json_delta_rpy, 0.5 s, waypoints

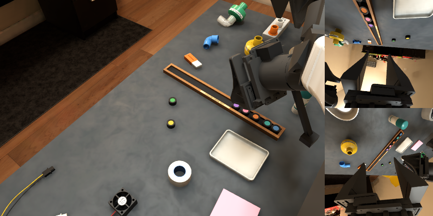R 255 -217 184, 2 42 -91, -71 64 28, 75. L 245 -12 118, 71 -27 -65, 36 93 1, 50. Camera 139 364 531, 42 -47 -78, -78 -62 -5

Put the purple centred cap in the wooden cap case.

{"right": {"rotation": {"roll": 0.0, "pitch": 0.1, "yaw": 0.0}}, "left": {"position": {"x": 2.3, "y": -4.4, "z": 2.9}, "rotation": {"roll": -0.4, "pitch": -0.9, "yaw": -1.0}}}
